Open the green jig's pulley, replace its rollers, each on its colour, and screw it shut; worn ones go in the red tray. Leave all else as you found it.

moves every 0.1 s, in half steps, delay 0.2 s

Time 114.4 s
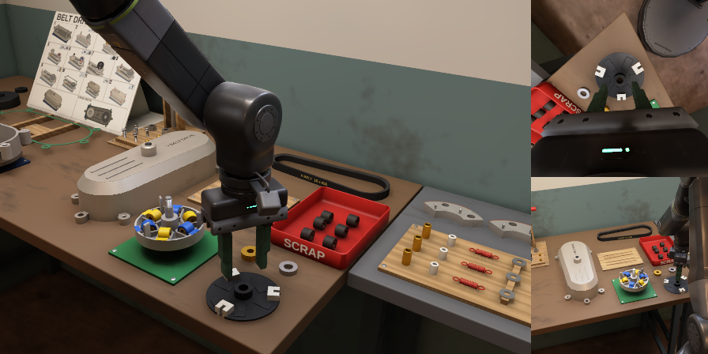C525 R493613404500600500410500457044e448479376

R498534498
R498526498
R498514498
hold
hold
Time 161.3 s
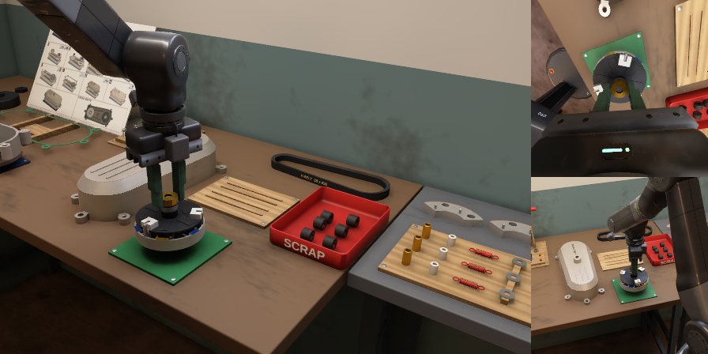C525 R461601436500600500574500567034e426475382

hold
R498488498
R500468498
R500442498500500500540
R499418496500500500540
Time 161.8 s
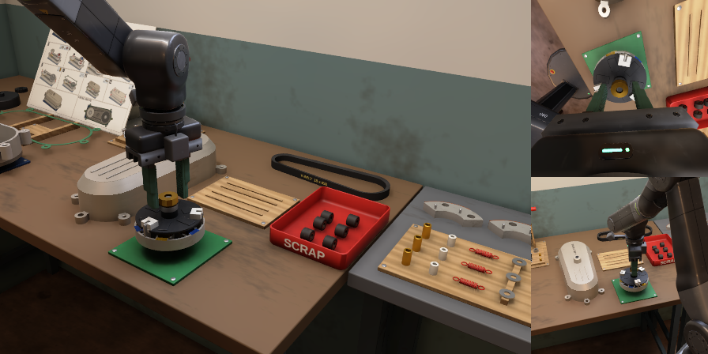C525 R461599436500600500575500567045e426474380

R498402498500500500540
R498398498500500500540
R500412498500500500540
R500436498500500500537
R500462498
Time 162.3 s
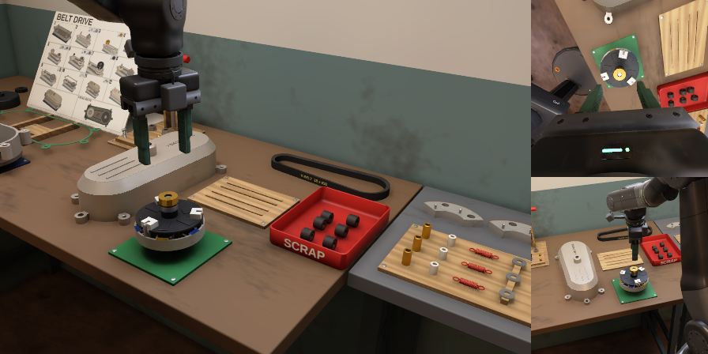C525 R461575436500600500575500567084e421468366

R498484498
hold
hold
hold
hold
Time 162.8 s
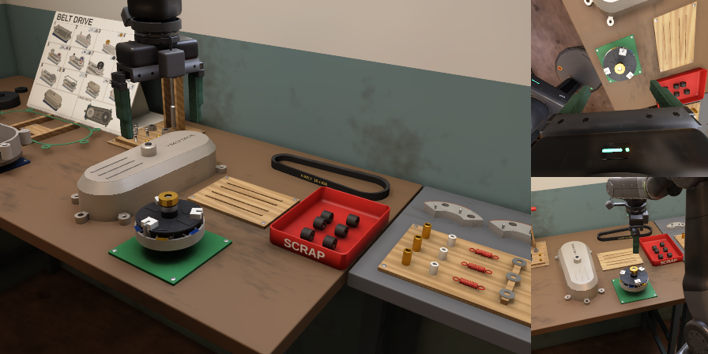C525 R461569436500600500575500567110e421467364

hold
hold
hold
hold
hold
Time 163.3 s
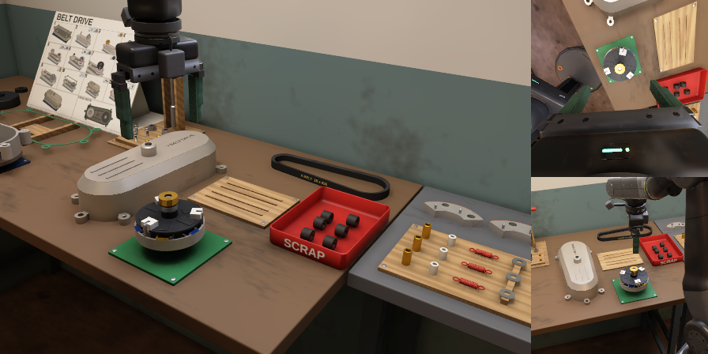C525 R461569436500600500575500567110e421467364

hold
hold
hold
hold
hold
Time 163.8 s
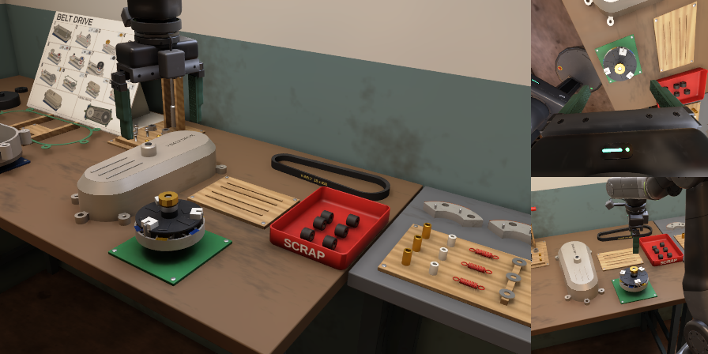C525 R461569436500600500575500567110e421467364

done
